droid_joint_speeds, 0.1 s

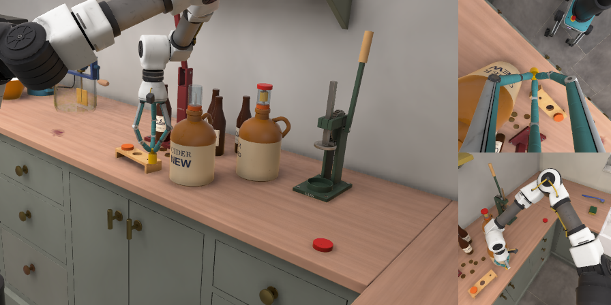R joints -46 135 24 108 -67 54 138, 458 -263 115, 0 0 -100, 17 99 0, 6, tips 0 -11 198, 7 5 198, -8 5 198. Torso joints 463. Camera -819 -858 598, 91 26 -33, 29 -95 7

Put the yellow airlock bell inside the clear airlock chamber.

[0.43, -0.05, 0.05, -0.10, 0.30, 0.47, -0.23, 0.98, 0.000, 0.000, 0.000, 0.000, 0.000, 0.000, 0.000, 0.000, 0.000, 0.000]
